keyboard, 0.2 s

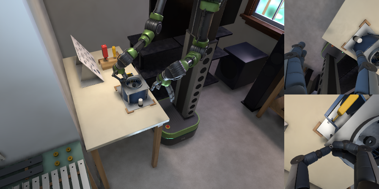R -158 940 1082, 4 100 9, 95 -2 -30, 2, tips 0 -10 129, 12 10 131, -12 8 130. L 129 828 829, 0 100 0, -81 -1 58, 126, tips 0 75 146, 12 -74 146, -12 -74 147. Base. Camera 1867, 0 71 70, 100 -1 0

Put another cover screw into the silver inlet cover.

R> f2 x2 L> x1
